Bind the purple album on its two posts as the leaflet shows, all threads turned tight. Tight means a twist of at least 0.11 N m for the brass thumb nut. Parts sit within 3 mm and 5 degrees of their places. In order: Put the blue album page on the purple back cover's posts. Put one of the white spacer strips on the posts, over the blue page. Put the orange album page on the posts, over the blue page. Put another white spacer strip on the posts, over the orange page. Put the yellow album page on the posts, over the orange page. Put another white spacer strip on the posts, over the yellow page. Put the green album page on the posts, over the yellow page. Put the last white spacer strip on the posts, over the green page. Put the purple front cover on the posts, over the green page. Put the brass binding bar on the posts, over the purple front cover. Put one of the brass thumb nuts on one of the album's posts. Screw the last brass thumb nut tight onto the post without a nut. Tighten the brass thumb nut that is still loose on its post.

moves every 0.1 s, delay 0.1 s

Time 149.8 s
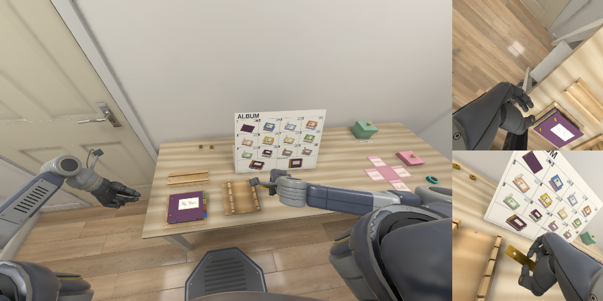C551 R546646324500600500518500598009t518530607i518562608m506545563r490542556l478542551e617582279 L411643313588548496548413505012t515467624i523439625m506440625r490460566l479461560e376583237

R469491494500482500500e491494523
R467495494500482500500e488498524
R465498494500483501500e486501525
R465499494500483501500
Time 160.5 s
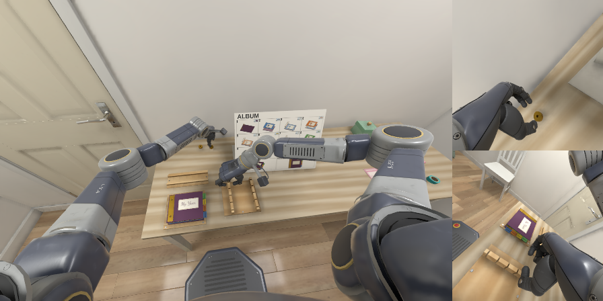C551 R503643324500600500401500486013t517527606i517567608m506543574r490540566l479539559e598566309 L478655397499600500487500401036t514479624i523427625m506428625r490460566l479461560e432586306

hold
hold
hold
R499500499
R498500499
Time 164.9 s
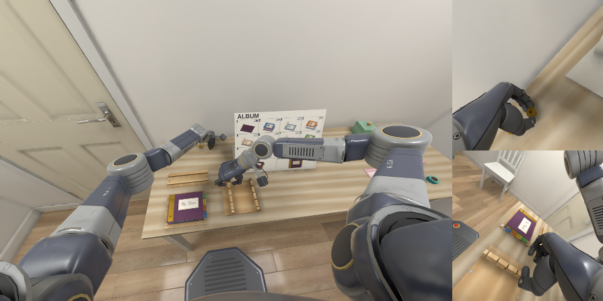C551 R503643324500600500401500486013t517527606i517567608m506543574r490540566l479539559e598567309 L478664396500600500487500401015t514470624i524439626m506440625r490460559l479460553e435590305

L497480492500502500500m500504499
L492473481500505500500i498508497r499499499l500499499
L486471470500507500500t503487496i498509497m499504498l500499499e454492489
L483474462500509500500t503486496m499505498r500499499
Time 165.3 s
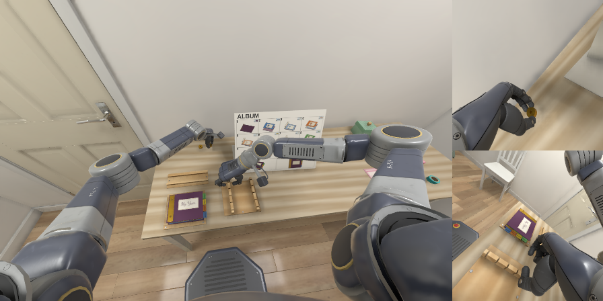C551 R502643324500600499401500486013t517527606i517567608m506543574r490540566l479539559e598567309 L475655391500600500482500402015t514470624i524439626m507440625r490459557l478459551e426588304

L481479458499510500500r500499499
L480483457499511499500i498510497m500504498
L481487456499511499500e461499472
L481491455499511500500e464498470
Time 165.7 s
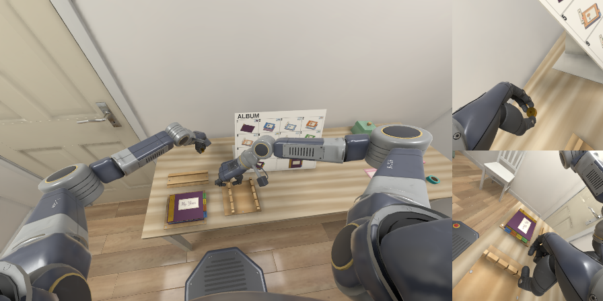C551 R503643324500600499401500486013t517527606i517567608m506543574r490540566l479539559e598567309 L466645371500600500465501406015t515470624i524439626m506441624r490458556l478458551e401586290

L480494454499511500500e467499467
L480497454499511500500e470500464
L480499454499510500500e473499463
L480500454499510500500e475497461
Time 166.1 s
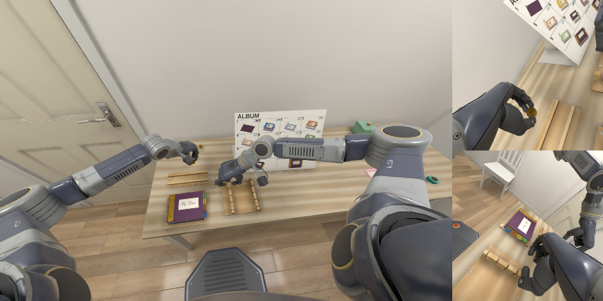C551 R503643324500600499401500486013t517527606i517567608m506543574r490540566l479539559e598567309 L459644353500600500452500412015t515470624i524439626m506441624r490458556l478458551e390586278

L480500455500511500500e477494460
L480500455500511500500
L480500454499511500500m500503499r500499500
L480500454499511500500
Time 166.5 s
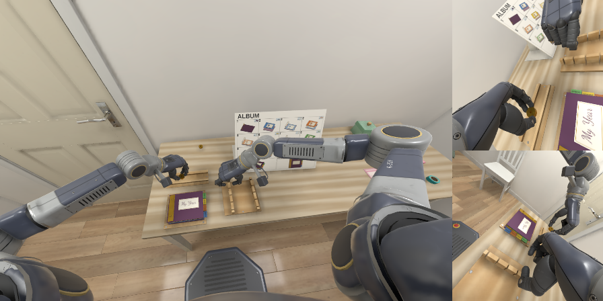C551 R503643324500600499401500486013t517527606i517567608m506543574r490540566l479539559e598567310 L450644333500600501439500421015t515470624i524439626m506441624r490458556l478458551e380584260

L481503458499510500500
L484510464499510500500e494490468
L490516475499508500500
L495520489500504500500
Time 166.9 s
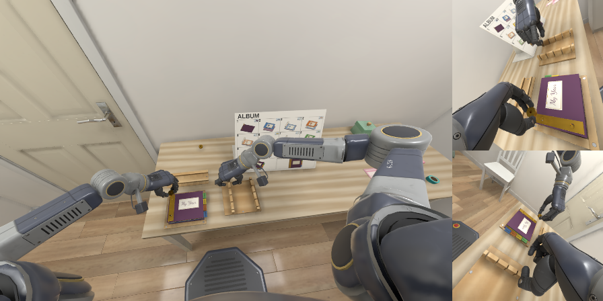C551 R503643324500600500401500486013t517527606i517567608m506543574r490540566l479539559e598567310 L442647316500600500428500431015t515470624i524439626m506441625r490457556l478458551e375580241

L499517498
hold
L501501499499500500500
hold
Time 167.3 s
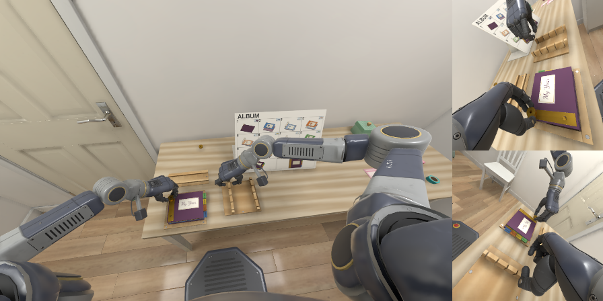C551 R503643324500600499401500486013t517527606i517567608m506543574r490540566l479539559e598567310 L441652315500600500426500433015t515470624i524439626m506441625r490457556l478458551e376583238

Lt502487496i498511496m500503499
hold
hold
L501499501
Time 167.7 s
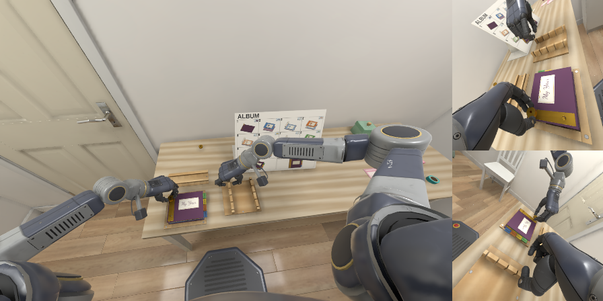C551 R503643324500600500401500486013t517527606i517567608m506543574r490540566l479539559e598567310 L441652315500600499426500433015t515470624i523439626m506441625r490457556l478458551e376583239

hold
hold
L501500499
hold
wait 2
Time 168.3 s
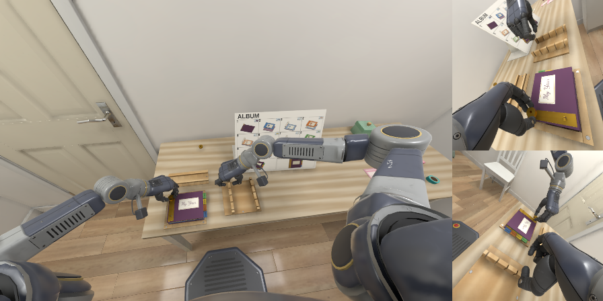C551 R503643324500600500401500486013t517527606i517567608m506543574r490540566l479539559e598567310 L442653315500600499426500432015t515470624i523439626m506441625r490457556l478458551e376583239

L500500500
L500502500
L501503499
L501504499
L500503499
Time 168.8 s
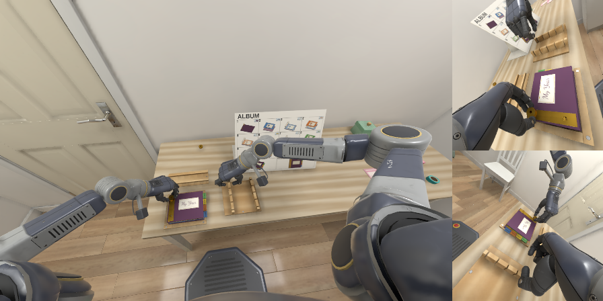C551 R503643324500600500401500486013t517527606i517567608m506543574r490540566l479539559e598567310 L442654315500600499426500433015t515470624i523439626m506441625r490457556l478458551e376583239

hold
L501500499m500502499
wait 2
Lt502489498i499508498m500501500
Lt501496499i500503499
Lt500501500i500499500m500499500
Lt500502500i500498500m500498500
Lt500503500i499497500m500496500
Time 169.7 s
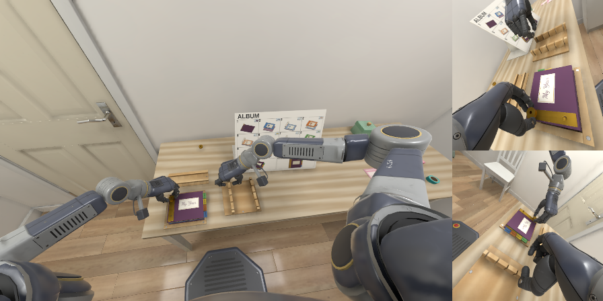C551 R503643324500600500401500486013t517527606i517567608m506543574r490540566l479539559e598567310 L442654316500600499426500432018t514472624i524438626m506440625r490457556l478458551e376584239

Lt500504500i500496500m500495500
Lt501506500i500492500m500491500r500502503l500502504
Lt501504500m500492500r500503504l500501503
Lt501502500r500502505l501502506
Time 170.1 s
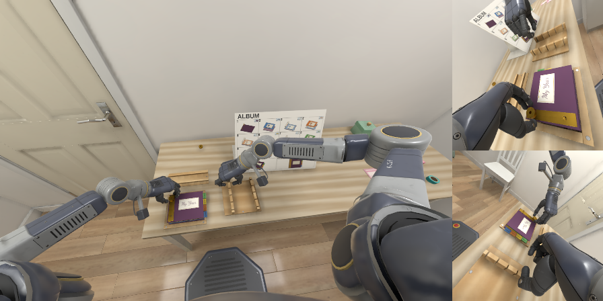C551 R503643324500600500401500486013t517527606i517567608m506543574r490540566l479539559e598567310 L442655315500600499426500433030t515477625i524432626m506432625r490458558l478460553e376584240

Li500498500r500500502l501500503
Lr500499504l500500503
L500499499l500500502
L500497499r500500503
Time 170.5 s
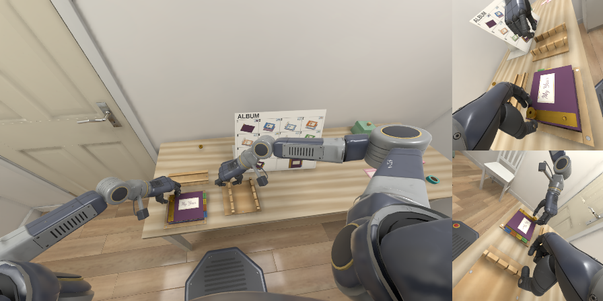C551 R503643324500600500401500486013t517527606i517567608m506543574r490540566l479539559e598567310 L442655315500600499426500433035t515478625i524429626m506429625r490459563l478460557e376584240

L500491499
L501484499r500500502l500500501
L501481499r500501501
L500482499r500501501
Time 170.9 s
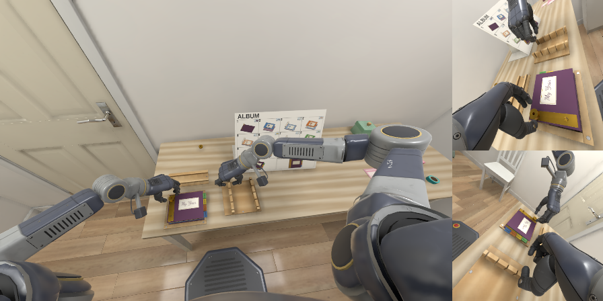C551 R503643324500600500401500486013t517527606i517567608m506543574r490540566l479539559e598567310 L442650315500600499426500432035t515478625i524429626m506429625r490459565l478460559e375582239

L500488499l501501501
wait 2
L501500499
hold
Rt513507503i499509505m499500506r500500502
